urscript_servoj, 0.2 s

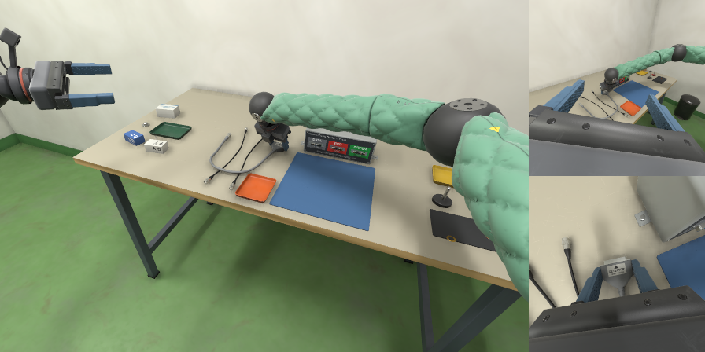R joints 91 3 -104 64 -113 75 89, 986 147 17, 46 -17 -87, -36 -93 0, 52. L joints 12 51 26 119 111 -66 139, 641 474 332, 59 -80 -10, -80 -56 -21, 110. Torso joints 555. Camera 147 24 527, 77 16 -61, 21 -98 0
servoj([1.5900, 0.0470, -1.8102, 1.1248, -1.9781, 1.3143, 1.5620]) # right
rq_move(135) # right
servoj([0.2174, 0.8903, 0.4582, 2.0815, 1.9334, -1.1533, 2.4299]) # left
rq_move(0) # left
set_torso([0.555])

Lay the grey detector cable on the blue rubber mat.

servoj([1.6021, 0.0494, -1.8025, 1.1283, -1.9700, 1.3248, 1.5555]) # right
rq_move(157) # right
